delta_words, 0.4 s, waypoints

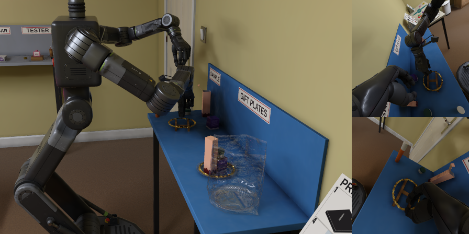R 35 568 1641, -1 98 -18, 7 18 98, 11, tips 15 36 123, 23 61 125, 6 62 125, -10 40 63, -21 39 58. L 19 365 1803, 0 100 0, -53 0 85, 14, tips 15 -32 125, 24 -62 125, 6 -61 125, -10 -40 66, -21 -39 60. Base. Camera 648, 0 33 94, 100 -1 0

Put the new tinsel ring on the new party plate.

R right 0 tipaway 0 open 7t500495502i501502500m500502501r500500503l500500502 L near 1 tipaway 0 open 1t500500500i500500500m500500500r500500500l500500500 B500500500
